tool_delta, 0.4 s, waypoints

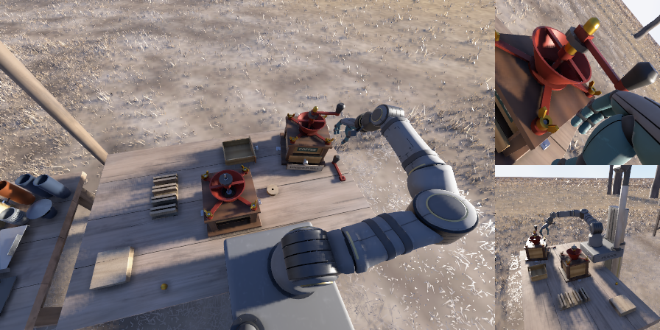R 380 559 544, -1 100 0, -20 0 98, 44, tips 13 11 104, 18 67 105, 3 68 105. Base. Head -11 54. Camera 1524, 0 81 58, 100 0 0

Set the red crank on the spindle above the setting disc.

R456493608500499481501t500500500i500500500m500499500 B500500500 E500499
